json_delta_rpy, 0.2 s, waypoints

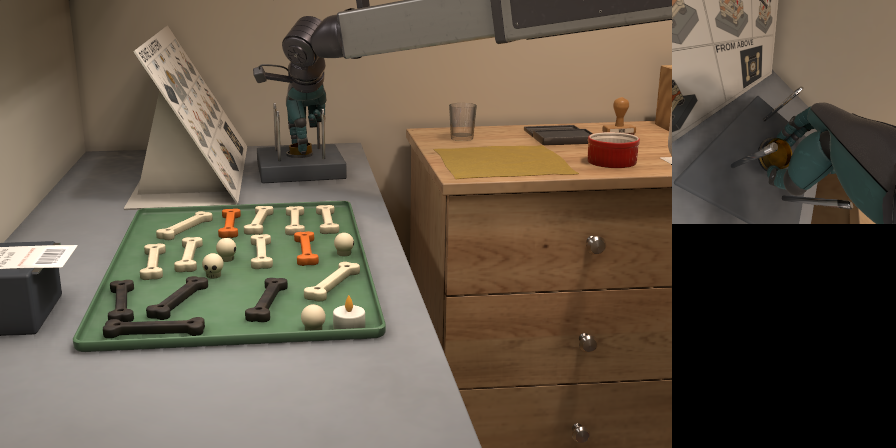R 819 -245 54, -6 2 -100, 51 -86 -4, 38, tips 14 20 122, 23 73 123, 6 72 122, -8 28 64, -17 31 57. Base. Camera 110 1231 431, 38 -87 -31, -92 -39 -2

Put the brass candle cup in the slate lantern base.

{"arm": {"position": {"x": 2.1, "y": 0.9, "z": -0.2}, "rotation": {"roll": -0.1, "pitch": 0.2, "yaw": 0.0}, "grip": 0.25, "thumb": {"thumb_x": 1.5, "thumb_y": 10.1, "thumb_z": -1.8}, "index": {"index_x": -0.6, "index_y": -5.5, "index_z": -0.7}, "middle": {"middle_x": 0.1, "middle_y": -3.9, "middle_z": -1.3}, "ring": {"ring_x": -0.1, "ring_y": 0.0, "ring_z": -1.0}, "little": {"little_x": 0.4, "little_y": 0.1, "little_z": 0.5}}, "base": {"forward": 0.1, "left": -0.1, "turn_left": 0.0}}
